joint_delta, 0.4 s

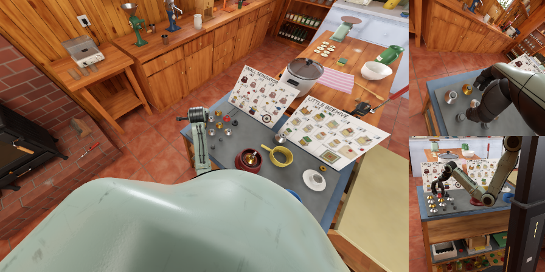R joints -38 12 116 -11 -93 13, 516 312 165, 0 -1 -100, 94 35 -1, 61, tips 19 16 149, 31 96 150, 8 96 149, -13 48 80. Torso joints 697. Base. Camera 89 34 852, 45 26 -85, 50 -87 0

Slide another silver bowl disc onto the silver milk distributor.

R468494376506633523499t500500500i500500500r500500500 B500500500
